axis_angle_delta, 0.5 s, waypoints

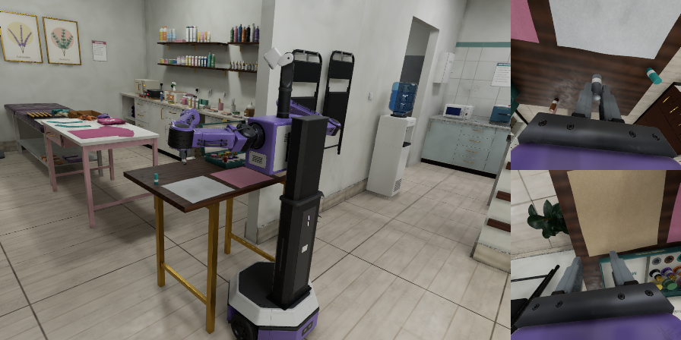R 330 -359 182, 0 0 -100, 0 100 0, 50. L 431 307 132, 26 -1 -97, 4 100 1, 18. Base. Camera -880 1212 579, 63 -71 -31, -73 -68 7

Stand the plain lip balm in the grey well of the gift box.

right position: 0.0 0.0 0.0
left position: 1.3 -21.3 -0.3; rotation: -0.06 -0.03 -1.00 8.0; gripper: 1.3
base: 0.0 0.0 0.0
